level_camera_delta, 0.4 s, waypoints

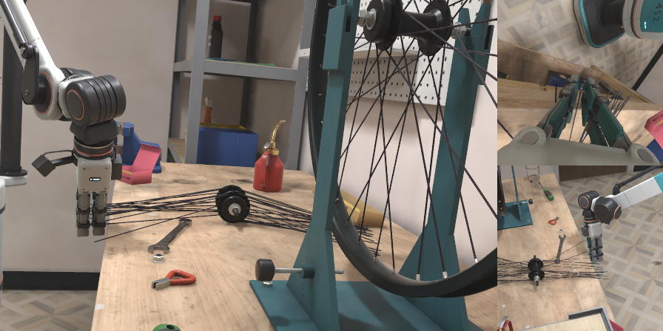R -264 278 939, -10 91 40, -35 -41 84, 13. Camera 275, 1 15 99, 100 -10 0

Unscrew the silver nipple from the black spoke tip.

R499500500507499502487
